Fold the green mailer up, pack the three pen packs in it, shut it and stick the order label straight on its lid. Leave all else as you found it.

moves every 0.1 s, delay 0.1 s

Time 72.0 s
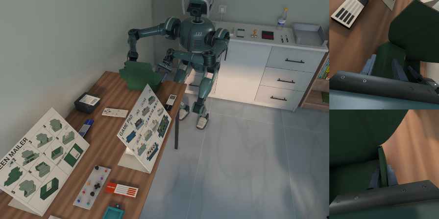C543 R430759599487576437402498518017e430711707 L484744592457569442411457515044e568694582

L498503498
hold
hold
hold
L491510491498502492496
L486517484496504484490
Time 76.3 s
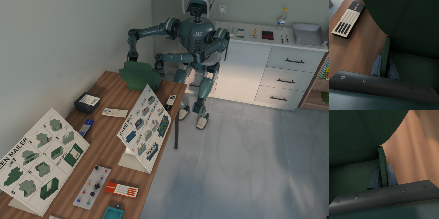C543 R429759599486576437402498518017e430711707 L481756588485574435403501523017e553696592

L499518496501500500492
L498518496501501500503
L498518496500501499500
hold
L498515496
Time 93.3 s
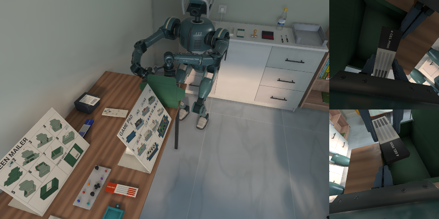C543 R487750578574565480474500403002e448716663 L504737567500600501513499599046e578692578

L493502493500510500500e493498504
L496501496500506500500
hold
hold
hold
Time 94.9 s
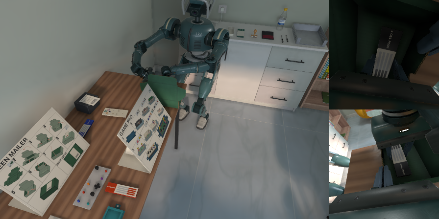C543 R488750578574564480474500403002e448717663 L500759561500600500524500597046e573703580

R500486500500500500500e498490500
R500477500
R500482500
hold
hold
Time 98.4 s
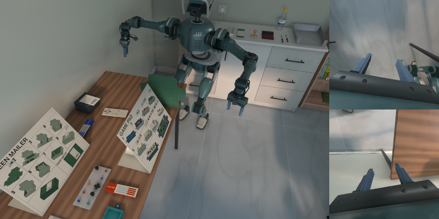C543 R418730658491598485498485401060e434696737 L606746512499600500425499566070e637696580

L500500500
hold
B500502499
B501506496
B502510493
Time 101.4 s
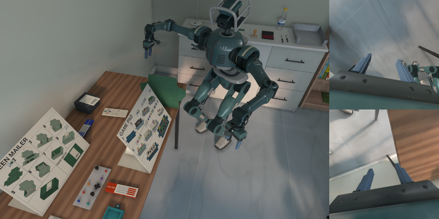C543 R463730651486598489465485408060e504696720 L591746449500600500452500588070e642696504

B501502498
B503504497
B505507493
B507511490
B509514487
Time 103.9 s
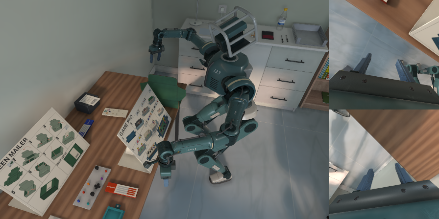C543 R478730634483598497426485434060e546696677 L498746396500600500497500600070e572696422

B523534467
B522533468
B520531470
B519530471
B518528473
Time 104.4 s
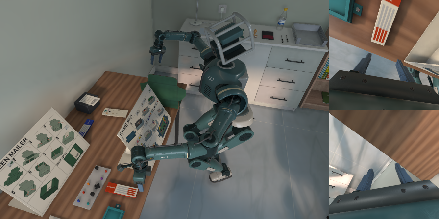C543 R480730629483598499419485444060e553696663 L472746390500600500510500600070e547696407

B516525476
B514522479
B513520481
B511518483
B509514486
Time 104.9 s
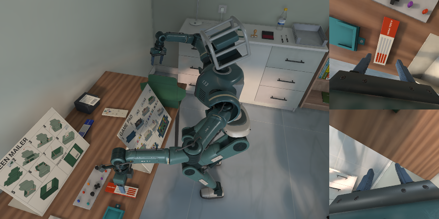C543 R481730625483598500414485451060e557696652 L453746387500600500518500598070e529696397

B507511489
L500499501 B505508492
B503505495
hold
hold
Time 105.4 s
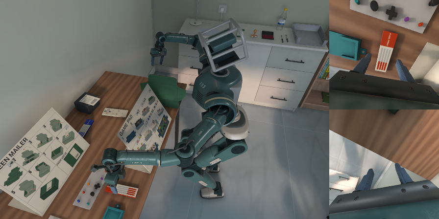C543 R482730623483598501413485453060e558696648 L446746387500600500521500598070e521696394

hold
hold
L503516502500500500489
L506530503
L506532501
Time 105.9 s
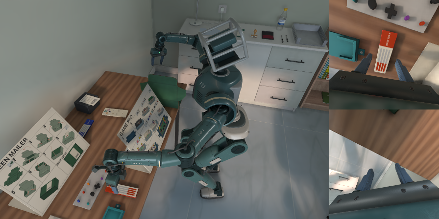C543 R482730623483598501413485453060e558696648 L447751388500600500521500598061e521697394

L502525501
L500515501
L500507500
hold
L500501500
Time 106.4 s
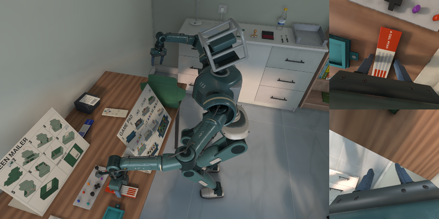C543 R482730623483598501413485453060e558696648 L448760388500600500521500598059e523701393

L500500500500500500492
L500500500
hold
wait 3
L500500500500500500497
hold
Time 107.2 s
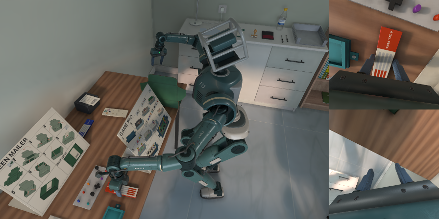C543 R482730623483598501413485453060e558696648 L448760388500600500521500598051e523701393

hold
L500500500500500500497
hold
hold
L500496500
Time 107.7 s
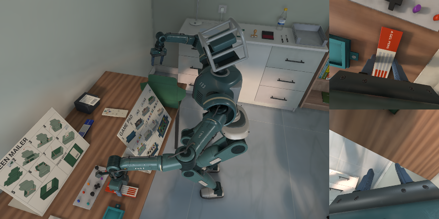C543 R482730623483598501413485453060e558696648 L448760388500600500521500598046e523701393

L500487500
L499475500
L500465500
L500468500
L500484500
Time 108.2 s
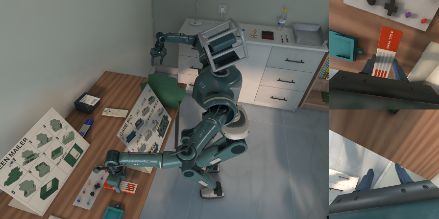C543 R482730623483598501413485453060e558696648 L448749388500600500521500598046e523698393

hold
hold
hold
R496501518502498501510 L503492500500506500500
R492502537505495501500 L507486499501512501500
R491503548506494502500 L516487499502516501500
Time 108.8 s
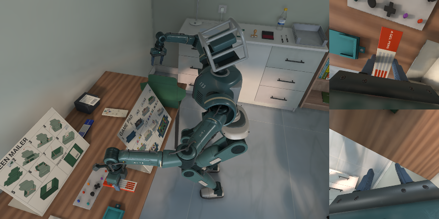C543 R481730626482598502414485452060e559696648 L448746388500600500524500597046e523697392

R489503552507493502500e505501500 L524493497502518501500e527496486
R489502554507493502500e502500500 L528495496501519501500
R489503554507493502500 L529495497502518502500
R489503554507493502500 L529496497502518502500
R489503554507493502500 L529496497502519501500
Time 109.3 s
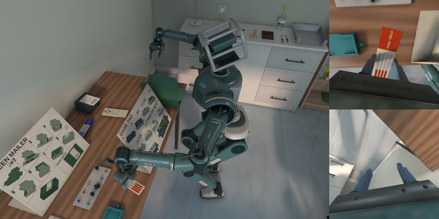C543 R477731654479597511421490440070e560696648 L460741386497600503554499584046e536695385

R488503555507493503500 L529496497502519501500
R488503553508493503500 L529496497502518501500
R488503554508493503500 L529496497502518501500
R488503552507494502500 L528496497501519501500
R490503545506495502500 L529496497501519501500
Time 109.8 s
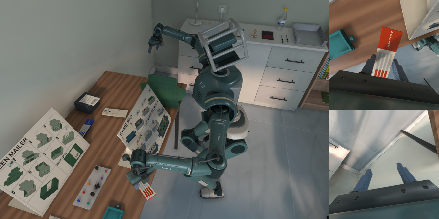C543 R472733683474595520430496429070e555697647 L476739384496600507580499560046e552696380

R492501534505496502500 L529496497502518501500
R495500519504497501500 L529496497502518501500
R497500506502499501500 L528496499502519501500
L528497502502519501500
L528499505502518502500
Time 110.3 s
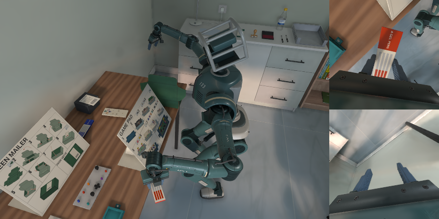C543 R470734699471592525434500425070e547697645 L491737382497599511596500529046e567697379

L527501509502518502500e525504502
Re500496500 L525502512502518501500e523506503
L526502513502519501500e522507505
L526502513501519501500e524504505
L526503513501518501500
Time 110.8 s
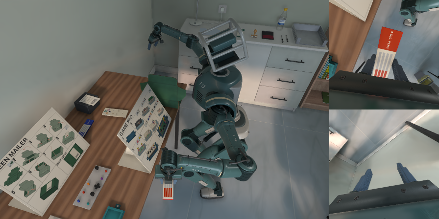C543 R470734699471592525434500425070e548696645 L506737386498599515600503494046e580699380

L525502513502518501500
L521501511502515501500
L516501509501512501500
L509501505
L503500502501502500500
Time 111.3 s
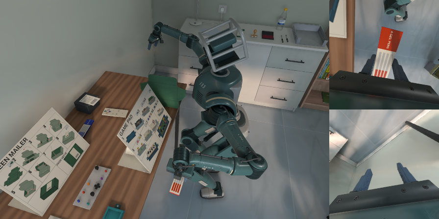C543 R470734699471592525434500425070e548696645 L518739392501599517593506464046e591700383

L500500500
hold
hold
B498498503
B496495507
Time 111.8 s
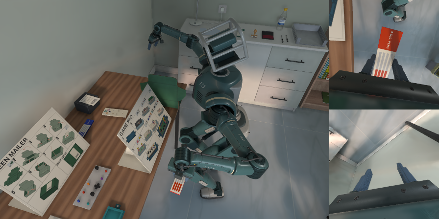C543 R470734698471592525434500425070e548696645 L519739393501598518593506463046e592700384

B493492512
B490488517
B487485523
B485482527
B482479532
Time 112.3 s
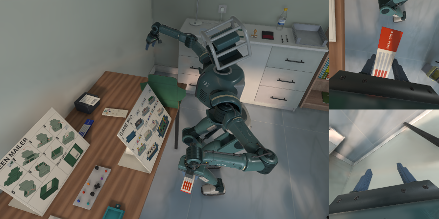C543 R464734697470592523439500421070e546696648 L532739395500598518595506469046e603700389

B480475536
B478473540
B476471543
R500500500 B474468547
B473466550
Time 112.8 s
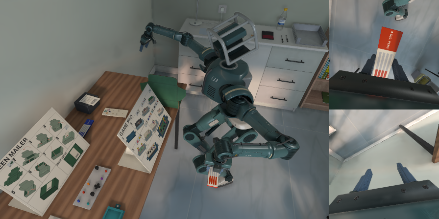C543 R450734692467592519451500413070e538696655 L562739403497598517598506483046e632700407

B471464553
B470462555
B469461557
B469460558
B468459559
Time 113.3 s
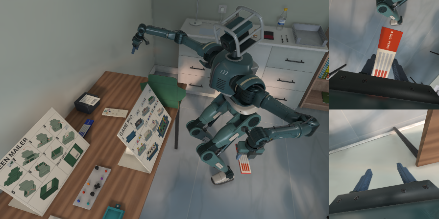C543 R432734682463592511470500405070e526696664 L601739422494598516600506504046e668700439

B468459560
B468459561
B468459560
B468459559
B468460558
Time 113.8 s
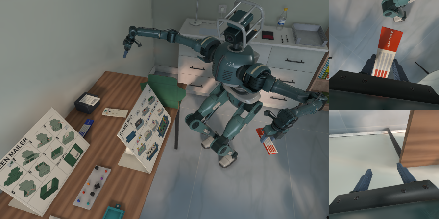C543 R415734666462592503493500400070e511696670 L638739451490598515596506526046e699700483

B470462556
B471464554
B472465551
B474468547
B475470545
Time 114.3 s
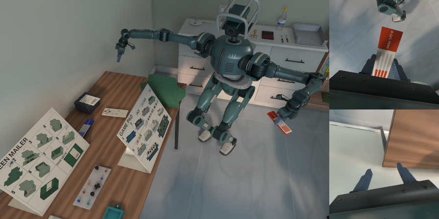C543 R403734650462592495513500401070e496696673 L665739484487598512589506545046e719700529

B477472542
B479474538
B482478533
B484481529
B486484524
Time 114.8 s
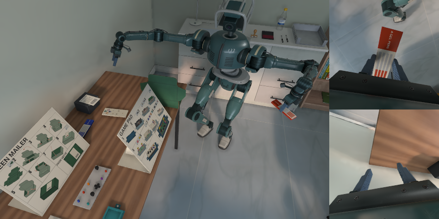C543 R396734636463592490527500404070e484696673 L680739511486598510582506557046e727700565

B489487519
B492491514
B495494510
hold
B499498503
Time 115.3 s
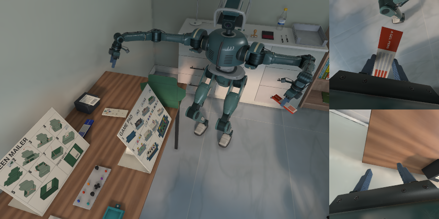C543 R395734631464592487533500406070e480696672 L685739522485598509578506562046e729700580

B497495506
B495491513
B493487519
B491483524
B489479529
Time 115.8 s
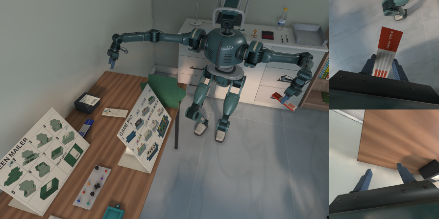C543 R393734625464592486537500407070e476696671 L687739529485598509575506565046e729700588

B488476535
B487473539
B485470543
B484467546
B483465550
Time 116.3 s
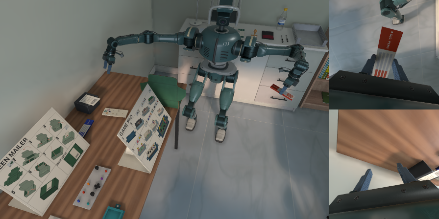C543 R387734608467592481550500413070e465696665 L693739555484598507565506576046e726700617

B482464552
B481462554
B481461555
B482461556
B482461557
